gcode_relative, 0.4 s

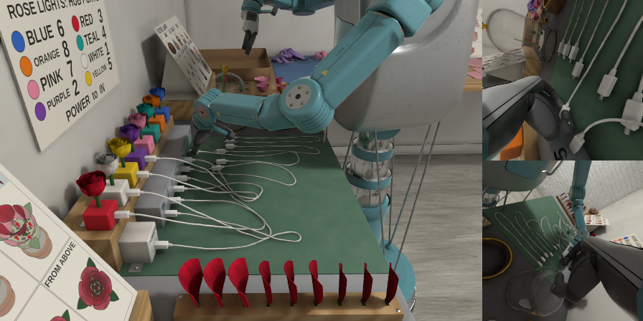R 398 -220 257, 24 -1 -97, 0 100 -1, 9, tips 18 30 106, 18 64 108, 6 44 74. L 564 49 20, 48 4 -88, 5 100 7, 2, tips 19 -34 107, 18 -57 108, 7 -45 63. Base. Camera 383 1013 512, 3 -88 -48, -100 -2 -3

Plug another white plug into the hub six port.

T1 G91 G1 X0.0 Y0.0 Z0.0 A0.0 B0.0 C0.0 S9.4
T2 G91 G1 X17.7 Y1.6 Z1.9 A0.0 B0.0 C0.0 S0.0
